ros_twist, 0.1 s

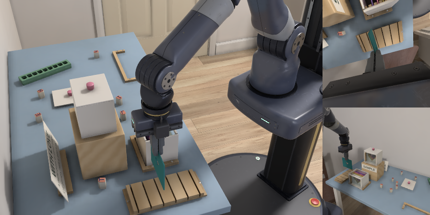R 570 72 169, 0 0 -100, -95 32 0, 2. Camera 974 644 862, -46 -63 -62, -80 59 -1

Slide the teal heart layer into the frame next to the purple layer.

twist: {linear: {x: -0.055, y: -0.135, z: 0.127}, angular: {x: 0.00, y: 0.00, z: 0.00}}
gripper: {position: 0.000}
